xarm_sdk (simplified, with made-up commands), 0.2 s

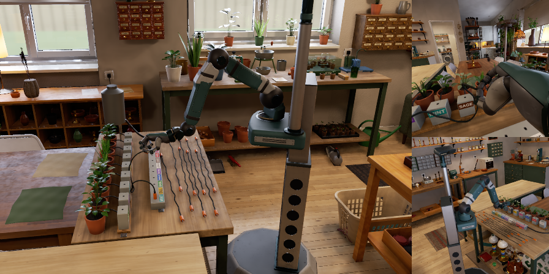R 607 332 166, 33 72 -61, 94 -22 25, 0, tips 17 39 106, 19 54 109, 7 44 64. Base. Camera -10 1789 909, 20 -90 -39, -98 -22 1
arm.set_servo_cartesian([607.3, 331.7, 165.8, 157.4, -48.8, 94.2])
arm.set_gripper_position(0)
arm.move_thumb(16.7, 39.3, 105.8)
arm.move_index(19.3, 53.8, 108.6)
arm.move_middle(6.6, 44.4, 64.4)
base.move(0.0, 0.0, 0.0)

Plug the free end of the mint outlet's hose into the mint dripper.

arm.set_servo_cartesian([620.5, 391.9, 165.7, 157.1, -58.4, 95.4])
arm.move_thumb(19.8, 55.3, 95.8)
arm.move_index(22.3, 37.8, 96.6)
arm.move_middle(6.6, 45.2, 64.0)
base.move(0.2, 0.0, 0.0)
